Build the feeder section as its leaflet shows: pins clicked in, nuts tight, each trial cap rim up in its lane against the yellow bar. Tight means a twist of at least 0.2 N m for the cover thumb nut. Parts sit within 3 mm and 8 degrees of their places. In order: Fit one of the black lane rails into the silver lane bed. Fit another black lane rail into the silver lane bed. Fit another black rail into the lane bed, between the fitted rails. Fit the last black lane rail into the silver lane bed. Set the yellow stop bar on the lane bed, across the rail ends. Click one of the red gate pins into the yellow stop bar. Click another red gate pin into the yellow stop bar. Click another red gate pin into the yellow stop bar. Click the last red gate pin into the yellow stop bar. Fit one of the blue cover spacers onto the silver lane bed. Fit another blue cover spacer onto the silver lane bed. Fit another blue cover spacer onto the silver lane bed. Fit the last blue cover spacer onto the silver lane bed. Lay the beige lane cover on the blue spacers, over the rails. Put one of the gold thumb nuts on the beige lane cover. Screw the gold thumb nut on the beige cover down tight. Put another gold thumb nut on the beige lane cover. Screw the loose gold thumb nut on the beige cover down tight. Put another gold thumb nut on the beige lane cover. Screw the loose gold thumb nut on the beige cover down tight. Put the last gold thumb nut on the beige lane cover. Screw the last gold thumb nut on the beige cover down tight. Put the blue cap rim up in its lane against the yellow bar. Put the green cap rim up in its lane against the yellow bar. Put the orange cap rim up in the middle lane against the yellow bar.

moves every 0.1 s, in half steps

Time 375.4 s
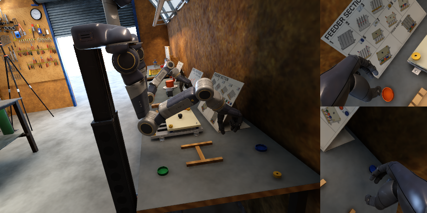C519 R563601423500600500595500530037t515521625i524573626m506572625r490540566l479539559e478586439 L536596576500600500404500529027t515474624i524432626m506432625r490459566l479461559e463587547

R557520420
R557522420
R557524420
R556526421
R554530425
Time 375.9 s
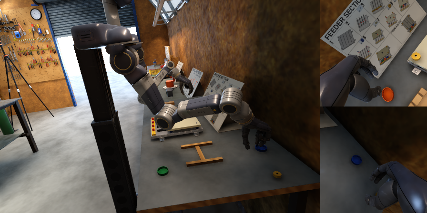C519 R578607401500600500595500532037t515521625i524573626m506572625r490540566l479539559e498579435 L536596576500600500404500529027t515474624i524432626m506432625r490459566l479461559e463587547

R549532433
R541530443
R532530454
R524530468
R514528480
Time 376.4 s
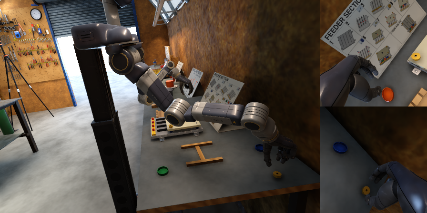C519 R589616386500600500595500531037t515521625i524573626m506572625r490540566l479539559e509572425 L536596576500600500404500529027t515474624i524432626m506432625r490459566l479461559e463587547

R506522490
R499512497
hold
hold
hold
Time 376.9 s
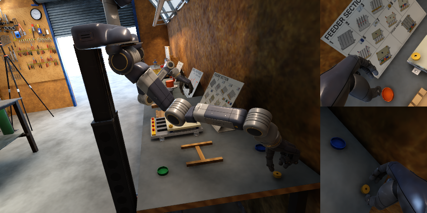C519 R590619385500600500595500531037t515521625i524573626m506572625r490540566l479539559e509572424 L536596576500600500404500529027t515474624i524432626m506432625r490459566l479461559e463587547

hold
hold
R502512501502498501500
R503526502
R502530501
R497530501
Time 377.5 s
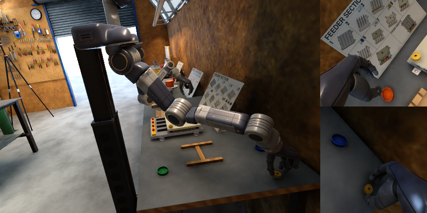C519 R591625385499600501595500532037t515521625i524573626m506572625r490540566l479539559e510572423 L536596576500600500404500529027t515474624i524432626m506432625r490459566l479461559e463587547

R497524501
R497516501
R497506501
hold
hold
Rt500505500i500493500m500495500
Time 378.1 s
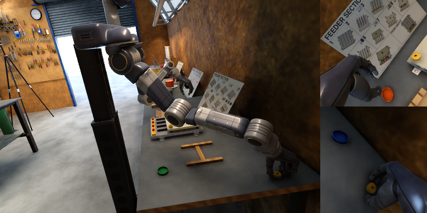C519 R591628385500600501595500532036t515521625i524572626m506572625r490540566l479539559e509572423 L536596576500600500404500529027t515474624i524432626m506432625r490459566l479461559e463587547

hold
Rt500505500i500493500m500495500
Rt500505500i500493500m500495500
Rt500505500i500493500m500495500
Rt500505500i500493499m500495500
